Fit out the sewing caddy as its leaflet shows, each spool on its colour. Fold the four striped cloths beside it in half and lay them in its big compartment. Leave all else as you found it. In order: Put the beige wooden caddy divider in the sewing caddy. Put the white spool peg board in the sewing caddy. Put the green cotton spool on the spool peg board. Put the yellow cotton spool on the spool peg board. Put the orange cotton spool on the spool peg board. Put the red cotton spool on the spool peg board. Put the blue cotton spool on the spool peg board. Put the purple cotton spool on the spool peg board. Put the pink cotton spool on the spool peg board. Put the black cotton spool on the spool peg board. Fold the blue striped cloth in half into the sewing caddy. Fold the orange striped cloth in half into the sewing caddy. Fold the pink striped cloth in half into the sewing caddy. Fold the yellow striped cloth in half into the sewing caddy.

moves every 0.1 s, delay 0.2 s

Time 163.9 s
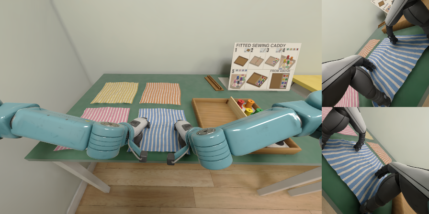C542 R521599310501599513486487598090t515494624i521599625m504599626e595543291 L481600313501599513472513405090t515506624i521401625m504401626e401544287 E500542

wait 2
R500498500t500507500i500494500m500495500 L500498500t500494500i500506500m500505500
R500495500t500513500i500488500m500489500 L500494500t500488500i500512500m500511500
R501490501t499514501i500488500m500488500 L500490501t500486500i500512500m500512500
R501488503500500500500t499513500i500488500m500488500 L499488503t500487500i500512500m500512500
R502491507499500500500t499511500i500489500m500488500 L498491507499500501500t500489500i500511500m500512500
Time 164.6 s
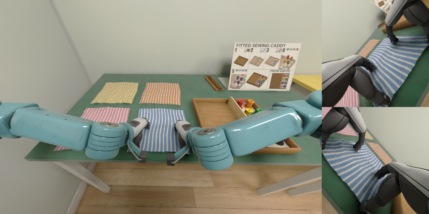C542 R521598309501599513486487598080t516499624i521594625m504595626e595543291 L481599312501599513472513405080t516501624i521407625m504405626e401543287 E500542

R503496511497500500500t500506500i500497500m500499500 L497495511497500501500t500494500i500504500m500502500
R504499514496500500500t500501500i500499500m500499500 L497499513496500500500t500499500i500501500m500501500
R504500514496500500500i500499500m500499500 L497500514496499500500t499500500i500501500m500501500
R504500514497499500500t501507499i500493499m500494499 L496501514497499500500t500492499i500507499m500506499
R504500514497499501500t500501500i500498500m500498500 L497500514497500500500t500499500i500502500m500502500e499495499
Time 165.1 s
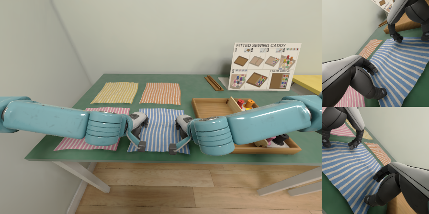C542 R522595314501600509486491599055t515512624i521582625m504583626e598540289 L480595317501600509472509404055t516488624i521419625m504417626e399540286 E500542

R503500514497500501500t500504500i500498500m500498500 L496500513497500500500t500495500i500503500m500502500
R503501513497500500500t500499500i500501500 L496500514497500500500t500501500i500498500
R504501513496500500500 L496501514496499500500
R504500514496500501500 L497500514496499500500t500501500
R504501514497499501500 L497501513497500500500
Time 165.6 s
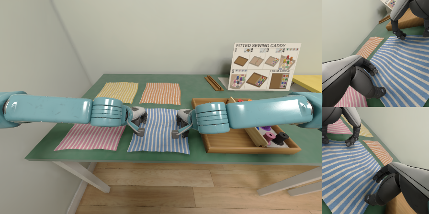C542 R524595321501600503485497599048t515516624i521578625m504579625e601539288 L478595324500600503473503404047t515483624i521423625m504421625e399539286 E500542

R504503512497499500500 L497503512497500500500
R502506508 L498506508
R501508504 L499508504499500501500
R500508501500500500500 L499508501
R500507500 L500507500
